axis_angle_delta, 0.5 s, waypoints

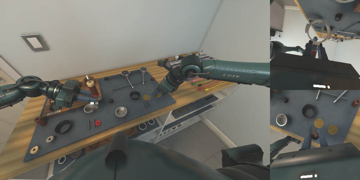R 429 -168 116, 33 35 -88, 74 -68 1, 25. L 401 132 151, 0 -90 -43, 100 0 1, 20. Base. Camera 110 -12 458, 71 -10 -70, -14 -99 0

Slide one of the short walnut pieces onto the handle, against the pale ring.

right position: -2.5 14.5 12.0; rotation: 0.06 -0.13 0.99 6.1; gripper: 0.0
left position: 0.0 0.0 0.1; rotation: -0.97 -0.18 0.14 0.1; gripper: 0.0
base: 0.0 0.0 0.0
